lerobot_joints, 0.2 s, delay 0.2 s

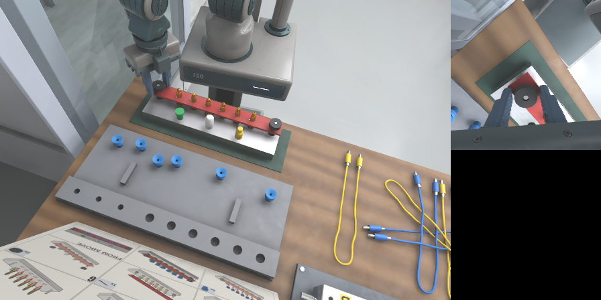R joints 13 3 -12 137 1 39 105, 344 -127 66, 0 0 -100, -77 64 0, 37. Torso joints 474. Camera 812 80 588, -53 -2 -85, -18 98 9
{"j1.pos": 12.8, "j2.pos": 3.4, "j3.pos": -11.7, "j4.pos": 137.3, "j5.pos": 1.2, "j6.pos": 39.4, "j7.pos": 104.5, "grip.pos": 34, "t1.pos": 474.5}

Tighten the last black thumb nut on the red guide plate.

{"j1.pos": 15.2, "j2.pos": 3.4, "j3.pos": -9.2, "j4.pos": 137.2, "j5.pos": 1.0, "j6.pos": 39.4, "j7.pos": 52.3, "grip.pos": 34, "t1.pos": 474.5}
